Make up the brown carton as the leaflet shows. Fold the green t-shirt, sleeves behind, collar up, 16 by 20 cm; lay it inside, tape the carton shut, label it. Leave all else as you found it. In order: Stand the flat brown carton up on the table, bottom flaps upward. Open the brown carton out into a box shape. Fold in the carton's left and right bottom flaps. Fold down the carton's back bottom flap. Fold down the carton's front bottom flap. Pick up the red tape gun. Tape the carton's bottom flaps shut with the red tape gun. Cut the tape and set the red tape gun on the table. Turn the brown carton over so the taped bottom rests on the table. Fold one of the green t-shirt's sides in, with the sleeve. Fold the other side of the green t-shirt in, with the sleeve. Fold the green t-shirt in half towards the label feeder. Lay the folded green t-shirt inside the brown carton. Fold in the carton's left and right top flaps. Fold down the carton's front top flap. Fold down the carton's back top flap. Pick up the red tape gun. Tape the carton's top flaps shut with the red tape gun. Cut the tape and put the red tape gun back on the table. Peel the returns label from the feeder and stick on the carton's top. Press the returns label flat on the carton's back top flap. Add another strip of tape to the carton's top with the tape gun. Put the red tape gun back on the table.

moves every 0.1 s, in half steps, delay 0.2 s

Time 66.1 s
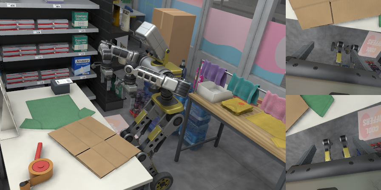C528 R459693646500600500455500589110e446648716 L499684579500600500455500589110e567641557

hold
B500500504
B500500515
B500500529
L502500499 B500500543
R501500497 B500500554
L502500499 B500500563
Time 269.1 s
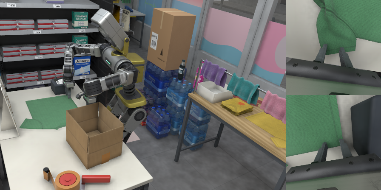C528 R390735671500600500448500585037e380668741 L437735625500600500448500585037e452655559

R500502500 L500502500
R500506500 L500504500
R500508500 L500506500
R500508500 L500506500
R500510500 L500508500
R500510500499500498493 L500508500501500497493
R500508500 L500506500
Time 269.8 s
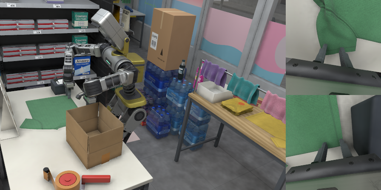C528 R390736671499600500448500585037e380668741 L437736625499600500448500585037e452655559

R502508499500500500491 L500506500500500500492
R502508499500500500495
R504508498499500498497 L501504497500500500496
hold
R504506498501500497490 L499506498499500498493
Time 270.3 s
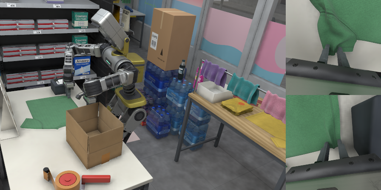C528 R390736671499600500448500585022e380669741 L437736625500600500448499585021e452655559

hold
R502506499500500500497 L502506499500498500496
R504506498
R503508496500500500497 L501504497499500498496
hold
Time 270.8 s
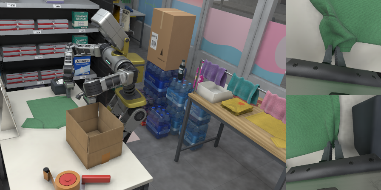C528 R391736670499600500448500585010e380669741 L437736625499600501447499585010e452655559

R502506499 L500506500
R504506498
R503508496
L502506499500500500500
hold
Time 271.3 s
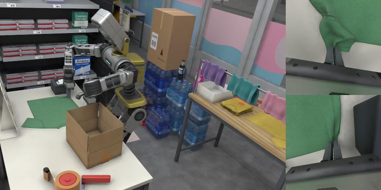C528 R391736669499600500448500585005e380669740 L437736625500600500448500585004e452655559

hold
R503500501501498497500 L506492504
R504494500500498496500 L511476508
R502490499 L505466506
R498486501 L499464503
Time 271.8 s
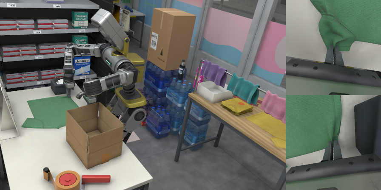C528 R392735669501600500447500585004e380669740 L438733626500600500447500585004e452654559

R496486500 L496464500
R492486497 L494464496
R488484495 L481460489
R487484493 L467456483
R485484492 L460454480
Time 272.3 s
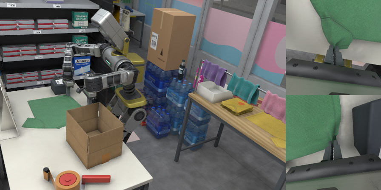C528 R390731669501600500447501585004e380667740 L436723625500600500448500585004e454647558

R484484490 L459456476
R482486491 L458468475
R482490491 L455482474
R481494489 L452488473
R481496489 L454490472e501492502
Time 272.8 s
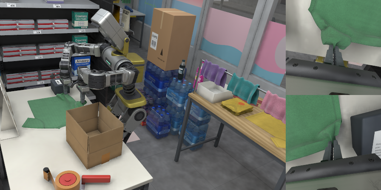C528 R385727666501600500447501585004e379665738 L424713619500600500448500585004e457643556

R481494489 L454490472
R481494489 L452490473
R481500489 L454500472
R481504489 L455512474
R483506489 L458516475
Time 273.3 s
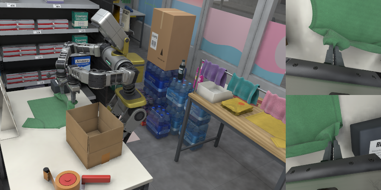C528 R380726663501600500447501585004e378665735 L411711611500600500448500585004e457642557

R483506489 L457516473
R482508491 L457516473
R484508490 L459514476
R490504494 L475508486
hold
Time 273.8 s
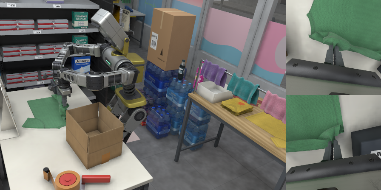C528 R376728660501600500447501585004e377665732 L399715603500600500448500585004e454646558

hold
hold
L499500498
hold
hold
R499504498 L495508498
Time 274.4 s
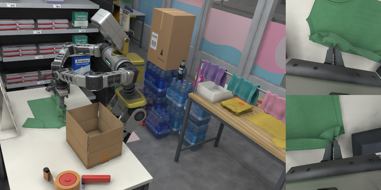C528 R375728660501600500447501585004e377665732 L398716603500600500448500585004e454646559

R498508496 L487518497
R497510495 L485524497
R497510495 L484526495
R499510494 L484526495
R499510494 L482524496
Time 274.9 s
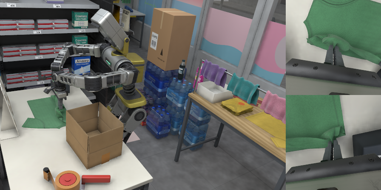C528 R375730659501600500447501585004e377666731 L395720602500600500447500585004e452649560

R497510495 L484526495
R495510496 L485530492
R495512496 L485532492
R495514496 L483530493e489510510
R496514497 L485532492
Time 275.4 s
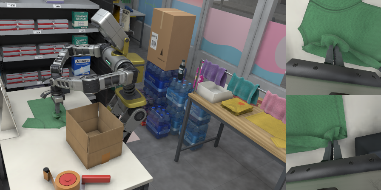C528 R374733658501600500447501585004e377668729 L391728600500600500448500585004e449654562

R497514499 L487532493
R497512499 L493524495
hold
hold
hold
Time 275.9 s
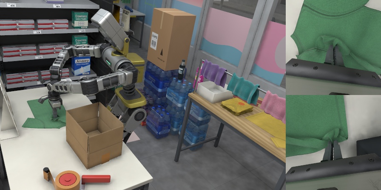C528 R373735657501600500447501585004e377669728 L388734599500600500448500585004e447657564

R507498505 L513484507
R515490512 L528466515
R519484515 L536456517
R518480513 L537456519
R518478513 L534458518
R518480513 L536460517
